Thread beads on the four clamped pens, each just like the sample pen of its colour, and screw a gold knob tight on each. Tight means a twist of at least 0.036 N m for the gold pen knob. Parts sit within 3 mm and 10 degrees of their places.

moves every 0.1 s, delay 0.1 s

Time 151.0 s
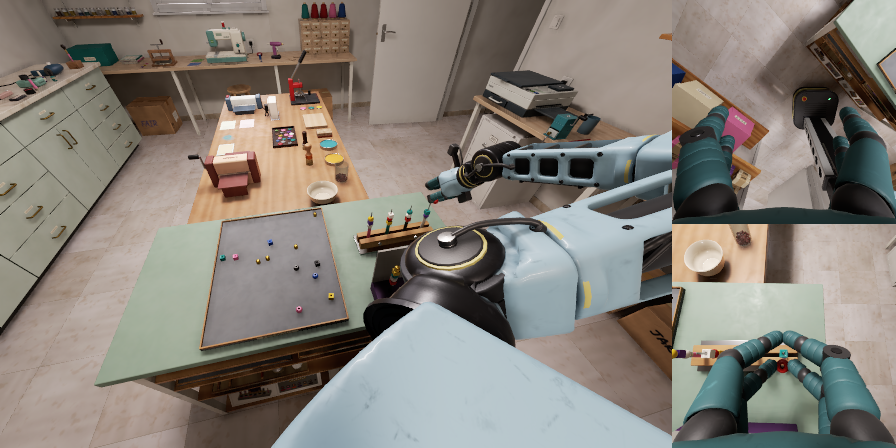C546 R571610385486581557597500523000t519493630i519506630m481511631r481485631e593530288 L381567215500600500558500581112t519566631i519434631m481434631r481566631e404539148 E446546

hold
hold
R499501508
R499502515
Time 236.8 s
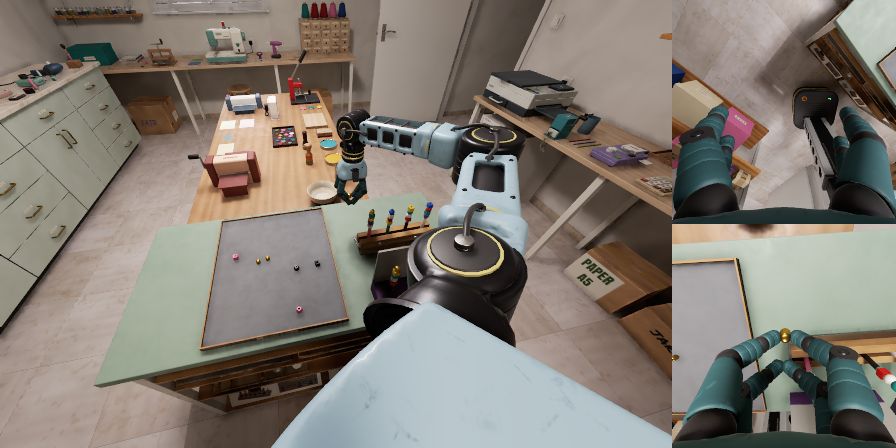C546 R513619393500600498598500522008t519490631i519513632m481505630r481493630e563556339 L382567215500600500558500581112t519566631i519434631m481434631r481566631e405539148 E446546

R564472472499460499500e546489462
R562477469499461499500e543490457
R555487468499464500500e536492459
R546496469499468500500e530492460
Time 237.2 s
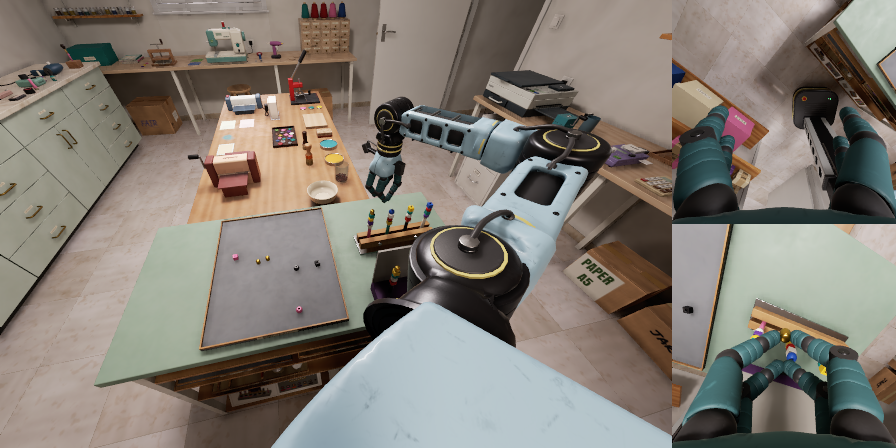C546 R535610383501600499577500564008t519490631i519513632m481505630r481493630e580551326 L382566215500600500558500581112t519566631i519434631m481434631r481566631e404539148 E446546

R532505476499477500500e519494472
R519512484498486499500e511498483
R509510492
hold
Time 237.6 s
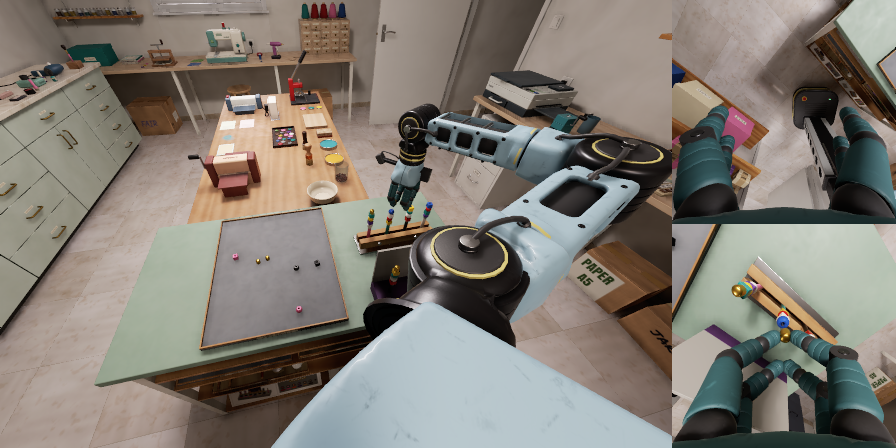C546 R545612376502600499558500582008t519490631i519513632m481505630r481493630e588549315 L381567216500600500558500581112t519566631i519434631m481434631r481566631e404539148 E446546

hold
R501500498500500500500
hold
R501499499
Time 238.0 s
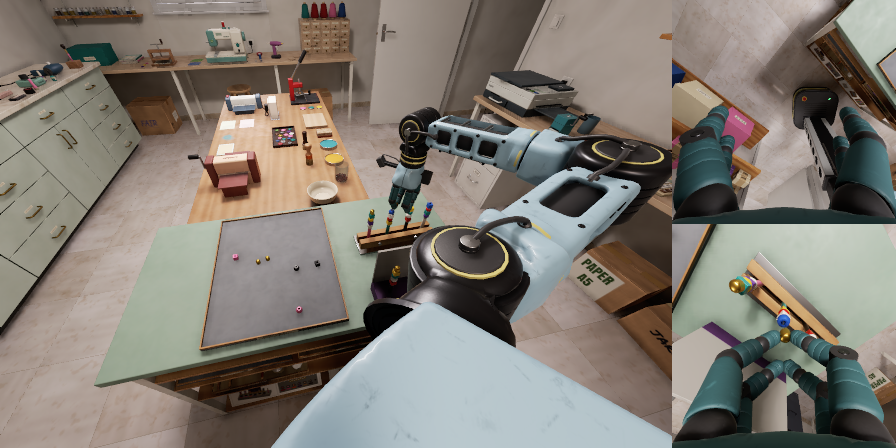C546 R546613375502600498557500582008t519490631i519513632m481505630r481493630e589549315 L382567215500600500558500581112t519566631i519434631m481434631r481566631e404539148 E446546

hold
R498499500
R496500500
R495500501
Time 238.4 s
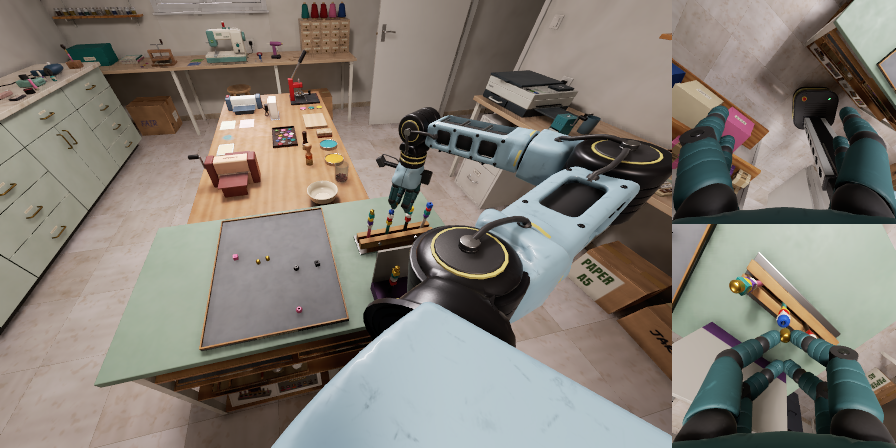C546 R545613376502600498557500582008t519490631i519513632m481505630r481493630e589549315 L381567215500600500558500581112t519566631i519434631m481434631r481566631e404539148 E446546

R496501500
R498502500
R500504499
R501504499
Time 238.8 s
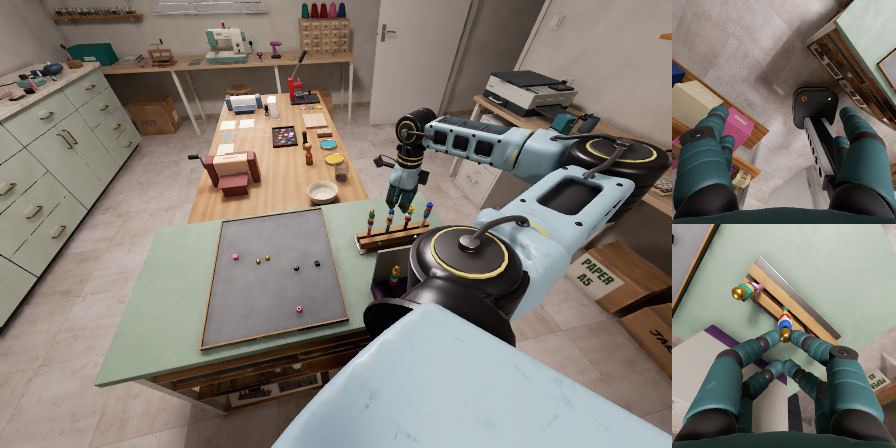C546 R544614376502600498557500582008t519490631i519513632m481505630r481493630e588549316 L382567215500600500558500581112t519566631i519434631m481434631r481566631e404539148 E446546

R501504499
R500504499
R500504499
R500503499
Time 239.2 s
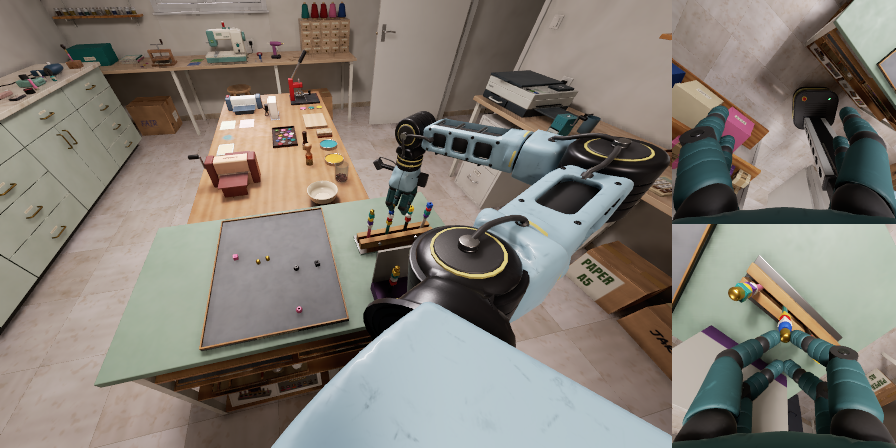C546 R544616376502600498557500582008t519490631i519513632m481505630r481493630e588549316 L382567215500600500558500581112t519566631i519434631m481434631r481566631e404539148 E446546

R501502499
R501502499
hold
R500501499
